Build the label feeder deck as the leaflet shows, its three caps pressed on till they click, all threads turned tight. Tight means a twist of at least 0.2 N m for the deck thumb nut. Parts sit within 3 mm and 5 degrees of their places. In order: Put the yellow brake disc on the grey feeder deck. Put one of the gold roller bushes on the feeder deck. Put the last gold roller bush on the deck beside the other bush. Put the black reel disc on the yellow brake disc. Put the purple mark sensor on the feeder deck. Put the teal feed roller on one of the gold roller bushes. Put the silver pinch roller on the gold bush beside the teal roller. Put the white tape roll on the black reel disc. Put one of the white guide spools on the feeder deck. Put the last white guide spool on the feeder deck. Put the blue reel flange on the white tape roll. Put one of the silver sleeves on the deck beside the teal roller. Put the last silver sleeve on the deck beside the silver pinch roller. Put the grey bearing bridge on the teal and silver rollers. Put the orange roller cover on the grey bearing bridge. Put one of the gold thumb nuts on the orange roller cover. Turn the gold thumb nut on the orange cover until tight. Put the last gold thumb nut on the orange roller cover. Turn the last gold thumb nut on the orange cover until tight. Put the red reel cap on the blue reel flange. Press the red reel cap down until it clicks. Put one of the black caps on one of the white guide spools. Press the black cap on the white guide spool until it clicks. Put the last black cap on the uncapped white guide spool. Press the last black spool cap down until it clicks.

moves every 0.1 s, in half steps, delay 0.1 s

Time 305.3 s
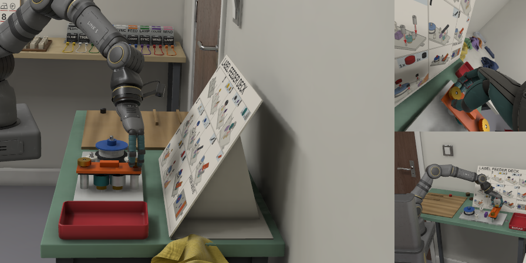C517 R473618569500600500518500402026t507520604i521559605m504557605e416547649

Rm501505500
Rt502499500
Rt501500500m500499500
R502500500500498500500
R500500502502472500500
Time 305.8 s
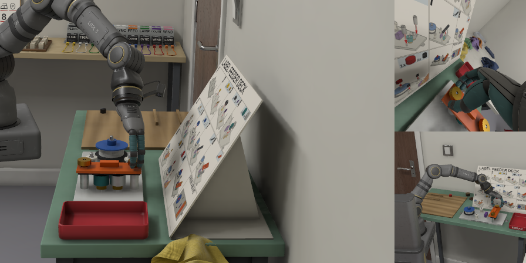C517 R473618569500600500518500402036t512515604i520563605m505564605e416547649

R500502502502434500500
R498500501502402500500
R500498500500384500500
R502496499498380500500
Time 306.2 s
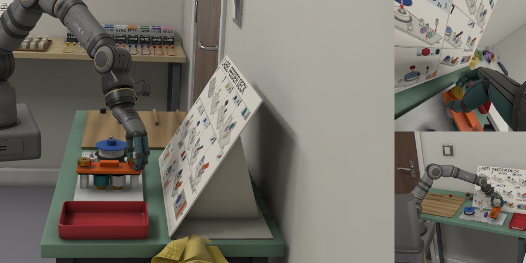C517 R473619569499600501552502415035t512515604i520563605m505563605e410543644

R502494499499380498500
R502492499499406496500e429526409
R500490498
R500494500501478496500
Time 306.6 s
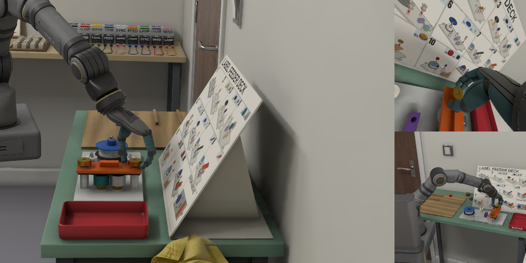C517 R473619569499600500592501462035t512515604i520563605m505563605e396544628

hold
R502500500
hold
hold
